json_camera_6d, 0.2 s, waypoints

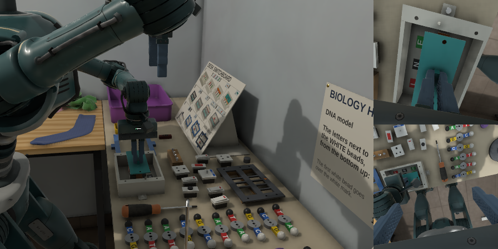R -69 -138 850, -4 93 35, 24 35 -90, 110. L -147 102 1088, -3 94 35, -97 6 -24, 7. Base. Camera 562, 4 -94 -35
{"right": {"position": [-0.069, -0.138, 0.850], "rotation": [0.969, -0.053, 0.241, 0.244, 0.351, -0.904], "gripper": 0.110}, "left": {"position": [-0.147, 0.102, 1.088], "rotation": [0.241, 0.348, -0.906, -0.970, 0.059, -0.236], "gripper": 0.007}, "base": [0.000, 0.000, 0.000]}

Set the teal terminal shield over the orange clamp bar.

{"right": {"position": [-0.069, -0.138, 0.850], "rotation": [0.969, -0.053, 0.241, 0.244, 0.350, -0.904], "gripper": 0.110}, "left": {"position": [-0.147, 0.120, 1.094], "rotation": [0.242, 0.349, -0.905, -0.970, 0.059, -0.236], "gripper": 0.000}, "base": [0.000, 0.000, 0.001]}
